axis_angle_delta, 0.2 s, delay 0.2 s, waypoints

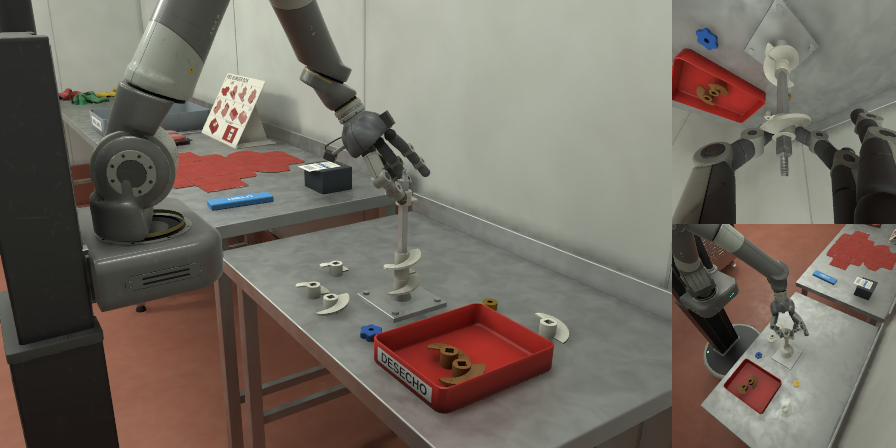R 586 33 255, 40 -40 -83, 76 65 6, 25, tips 0 -26 175, 30 96 176, 0 23 178, -30 94 176. Camera -141 -956 610, 47 82 -33, 86 -50 -1

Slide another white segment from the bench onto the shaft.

position: -0.1 0.1 -4.3; rotation: 0.12 -0.49 0.86 2.3; gripper: 1.1; thumb: 0.0 1.5 -0.6; index: 0.0 0.0 0.0; middle: 0.0 -2.4 -0.9; ring: 0.0 0.0 0.0
